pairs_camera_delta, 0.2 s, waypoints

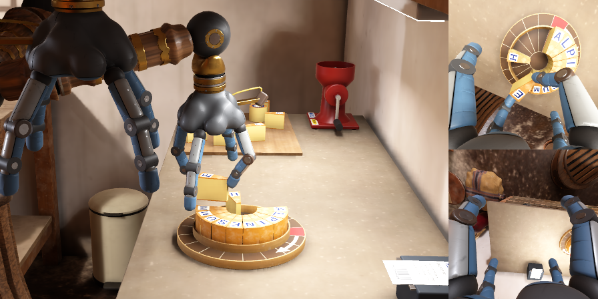R -170 9 803, -1 95 32, 64 -23 73, 195, tips 0 -110 179, 109 0 179, 0 109 179, -109 0 179. L -22 54 1274, 2 92 38, 94 11 -32, 55, tips 0 38 179, 117 0 177, 0 -37 178, -116 0 176. Base. Camera 573, 1 -95 -31

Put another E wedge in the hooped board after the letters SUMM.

R: position x=+0 y=+0 z=+0 rotation rx=-0.1 ry=+0.0 rz=+0.0 ring ring_x=+0 ring_y=+0 ring_z=+0 | L: position x=+0 y=+15 z=+6 grip=-15 thumb thumb_x=+0 thumb_y=-8 thumb_z=-3 index index_x=+0 index_y=+0 index_z=+0 middle middle_x=+0 middle_y=+12 middle_z=-5 ring ring_x=+0 ring_y=+0 ring_z=+0
